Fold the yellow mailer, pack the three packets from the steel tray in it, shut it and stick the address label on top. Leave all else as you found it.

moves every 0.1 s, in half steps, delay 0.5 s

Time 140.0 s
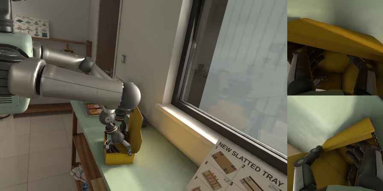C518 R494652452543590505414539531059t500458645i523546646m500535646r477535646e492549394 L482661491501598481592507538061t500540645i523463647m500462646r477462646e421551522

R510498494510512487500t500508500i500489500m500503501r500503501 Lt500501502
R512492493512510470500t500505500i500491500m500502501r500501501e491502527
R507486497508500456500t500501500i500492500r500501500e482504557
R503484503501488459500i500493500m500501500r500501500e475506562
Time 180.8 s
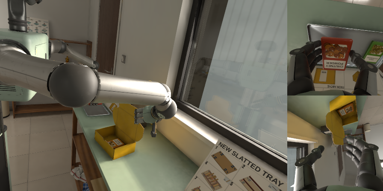C518 R515590443479558579403498475060t500461645i523538647m500538647r477538647e464529344 L415643596500600500447500585072t500547645i523457646m500457646r477458646e350538590

L532486374498494501500e601494488
L534484375498492501500
L539486369498492501500
L548490376500494500500
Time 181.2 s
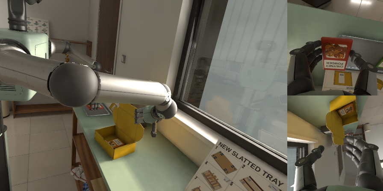C518 R516590443479558579403498475060t500461645i523538647m500538647r477538647e464530344 L423640568500600501442500582072t500547645i523457646m500457646r477458646e364537591

L562492385500496500500e634502436
L580496391e630500425
L591500398e618500417
L591502408
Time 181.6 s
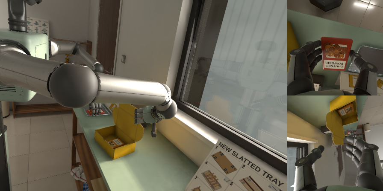C518 R515590443479558579403498475060t500461645i523538647m500538647r477538647e464530344 L431638540500600500438500579072t500547645i523457646m500457646r477458646e388537586

L590504413
L582512420
L572524426
L556542446
